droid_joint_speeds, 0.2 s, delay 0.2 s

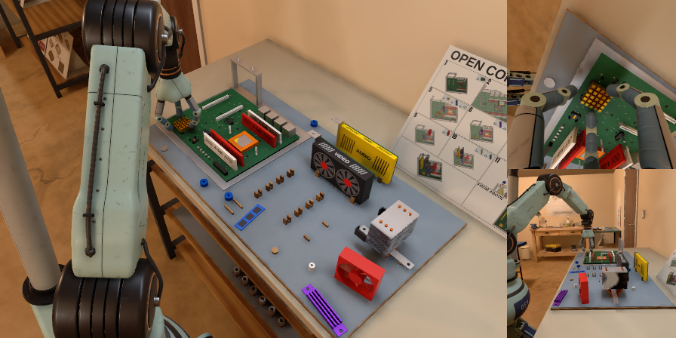R joints -53 35 82 -10 57 56, 330 460 52, 0 1 -100, 100 3 1, 51, tips 0 -33 146, 29 17 147, -30 17 147. Torso joints 208. Base. Camera -29 -344 726, 42 56 -71, 78 -63 -4

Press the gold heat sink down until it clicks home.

[0.00, 0.00, 0.00, 0.00, 0.00, 0.00, 0.67, 0.000, 0.009, 0.000, -0.014, -0.010, -0.005, 0.014, -0.010, -0.005, 0.000, 0.000, 0.000, 0.00]
